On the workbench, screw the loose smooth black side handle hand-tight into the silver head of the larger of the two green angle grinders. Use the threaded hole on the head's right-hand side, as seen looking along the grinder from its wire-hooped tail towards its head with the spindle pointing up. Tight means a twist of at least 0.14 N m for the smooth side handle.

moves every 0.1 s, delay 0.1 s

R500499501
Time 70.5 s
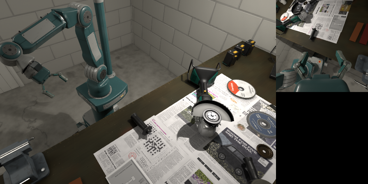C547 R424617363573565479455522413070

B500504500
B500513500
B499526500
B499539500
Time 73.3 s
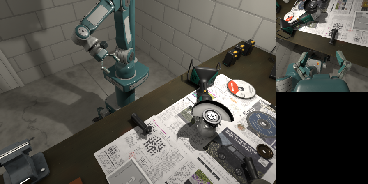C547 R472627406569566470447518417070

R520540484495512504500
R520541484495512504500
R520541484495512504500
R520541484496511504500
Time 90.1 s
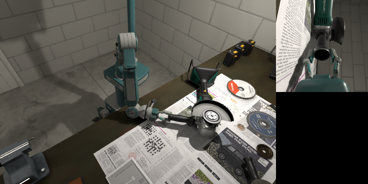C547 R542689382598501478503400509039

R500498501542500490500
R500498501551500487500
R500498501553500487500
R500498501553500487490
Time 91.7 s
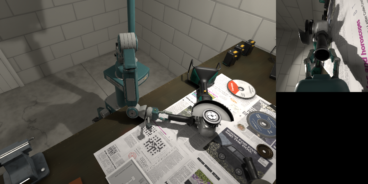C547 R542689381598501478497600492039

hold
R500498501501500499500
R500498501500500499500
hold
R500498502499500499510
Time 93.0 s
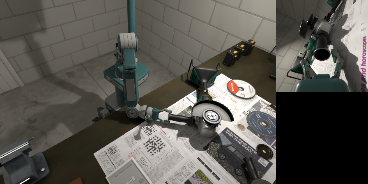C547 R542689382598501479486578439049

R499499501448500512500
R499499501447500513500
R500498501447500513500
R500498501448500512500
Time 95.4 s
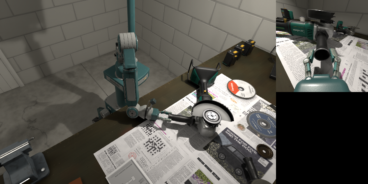C547 R542689382598501479479492403040

R500499501553501487500
R500498501553501487500
R500498501553500487500
R500498502553500487500
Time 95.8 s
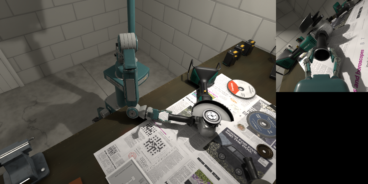C547 R542689381598501479484569429040

R500498502553500487500
R500498502549500488500
R500498502530499492500
R500498502510499497500
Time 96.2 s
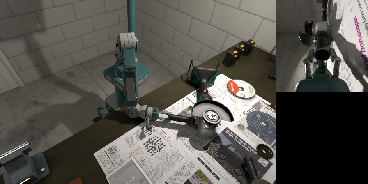C547 R542689381598501478499600501040

hold
hold
R500498502499500500510
R500498502494500501508
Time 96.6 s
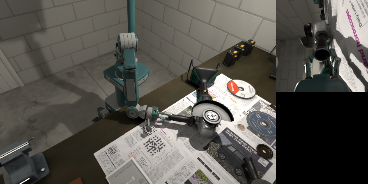C547 R542689381598501479501599510040

R500498501475500505500
R500498501457500510500
R500498501449500512500
R499498501448500512500
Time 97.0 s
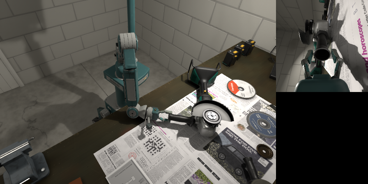C547 R543689382598501478494597475048

R499499501448500512500
R500499501447500512500
R500498501447500512500
R500498501448500513500
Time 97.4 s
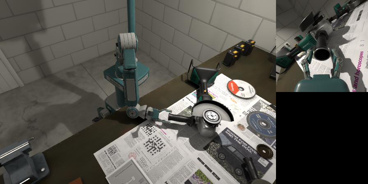C547 R543689382598500478481547414048

R499498501448500513500
R499498501448500512500
R500498501447500512500
R500499501447500512500
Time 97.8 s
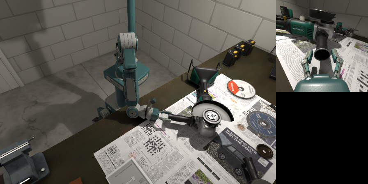C547 R542689382598501478480467408048

R500499501448500513500
R499498500448500513500
R499498501447500512500
R500499501451500511500
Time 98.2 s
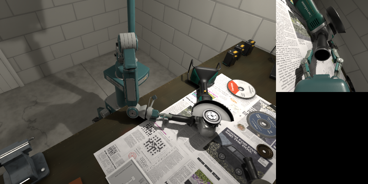C547 R543689382598501478492408461048

R500499501469500508500
R500498501488500503484
R499498501496500501500
R499498501502500500500
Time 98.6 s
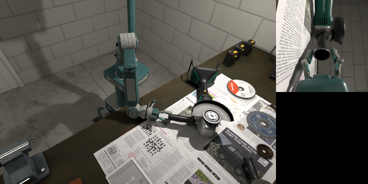C547 R543689382598501478503400509046

R500498501522500495500
R500498501543500490500
R500498501551500487500
R500498501552500487500
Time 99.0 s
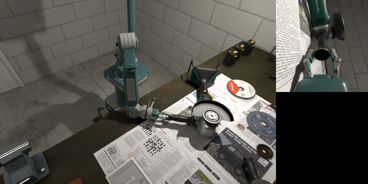C547 R542689382598501479496403476041

R500498501553500487500
R500498501553501487500
R500498501553501487500
R500498501553501487500
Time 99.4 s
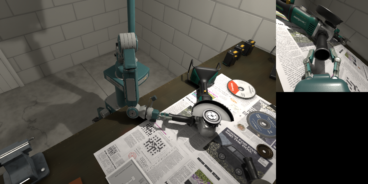C547 R543689382598501479482452414041

R500498501553501487500
R500498501553501487500
R500498501553501487500
R500498501553500487500
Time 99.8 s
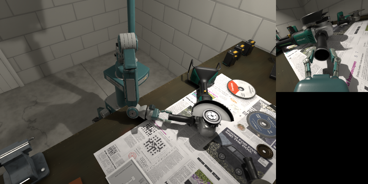C547 R543689381598501479480533408041

R500498501553500487500
R500498501553500487500
R500498502553500487500
R500498502549500488500
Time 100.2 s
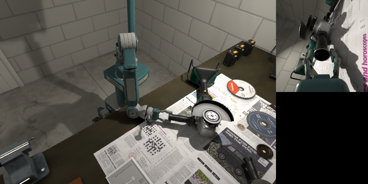C547 R543689381598501478491592463041

R500498501530500492500
R500498501510500496500
hold
hold
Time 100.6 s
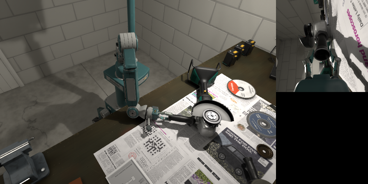C547 R543689381598501478501600510041

R500498502499500500510
R500498502494500501508
R499498501476500505500
R499499501458500510500
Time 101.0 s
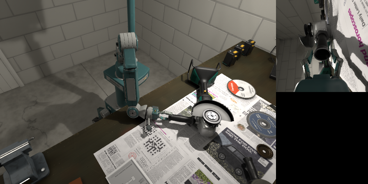C547 R543689382598501478500600506049

R500499501449500512500
R500498501448500512500
R500498501448500512500
R499498501447500513500
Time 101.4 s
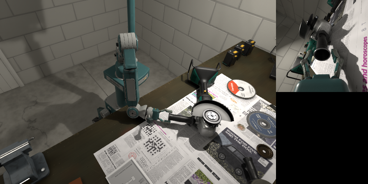C547 R543689382598501478486578439049

R499499501447500513500
R500499501448500512500
R500498501448500512500
R500498501448500513500
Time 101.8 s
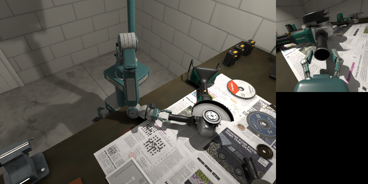C547 R543689382598501478478507403049

R499498501448500513500
R500498501447500512500
R500499501447500512500
R500499501448500513500
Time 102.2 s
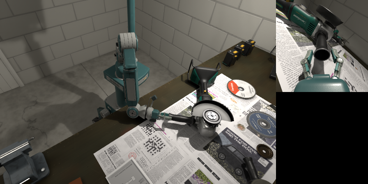C547 R543689382598500478484432429049

R499498501448500513500
R499498501451500512500
R500498501469500507500
R500498501488500503484
